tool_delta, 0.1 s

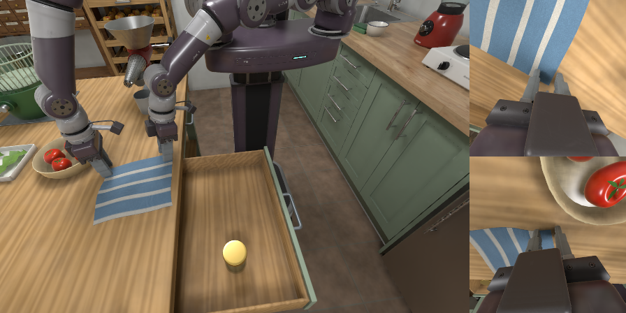R -394 465 411, 0 100 1, -38 0 92, 30. L -229 461 463, -19 98 -11, -51 0 86, 32. Camera 1381, -3 72 69, 100 4 0

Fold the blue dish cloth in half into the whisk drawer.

R500500502 L500500502
